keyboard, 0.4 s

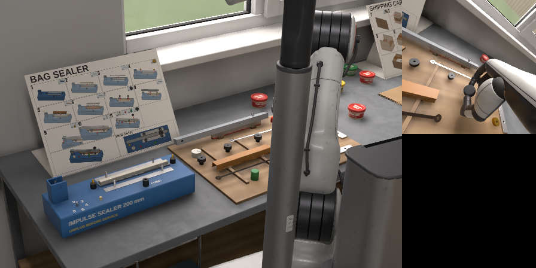R 266 846 1617, -4 100 1, -34 -2 94, 18, tips 24 39 155, 24 92 157, 9 64 89, -14 60 80, -31 60 72. Base. Camera 887, 0 47 88, 100 -1 0

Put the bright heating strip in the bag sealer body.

> d7 f5 s17 k5 e2 j14 x16
